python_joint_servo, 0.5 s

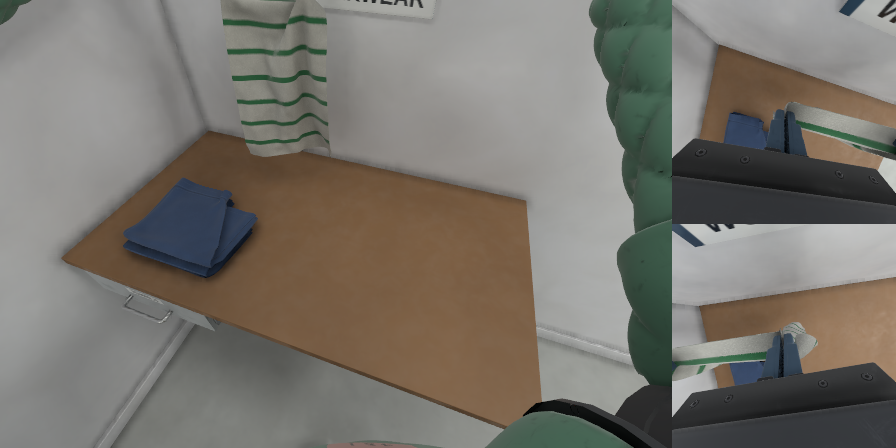R joints 110 25 -93 79 -91 94 -104, 942 -87 1351, 28 -12 -95, -41 -91 -1, 3. L joints 100 22 -77 65 86 -91 18, 1020 82 1349, 27 -14 -95, -42 -91 1, 3. Torso joints 754. Base. Head -10 48. Camera 148 -12 1511, 65 -12 -75, -17 -98 0
right.servo_j([1.916, 0.445, -1.622, 1.373, -1.596, 1.641, -1.809])
right.gripper.move(0.003)
left.servo_j([1.742, 0.382, -1.350, 1.126, 1.500, -1.587, 0.312])
left.gripper.move(0.003)
torso.move(0.754)
base.move(0.000, 0.000, 0.000)
head.move(-0.175, 0.836)

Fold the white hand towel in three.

right.servo_j([1.918, 0.447, -1.625, 1.374, -1.595, 1.649, -1.811])
right.gripper.move(0.000)
left.servo_j([1.746, 0.383, -1.355, 1.128, 1.491, -1.589, 0.318])
left.gripper.move(0.001)
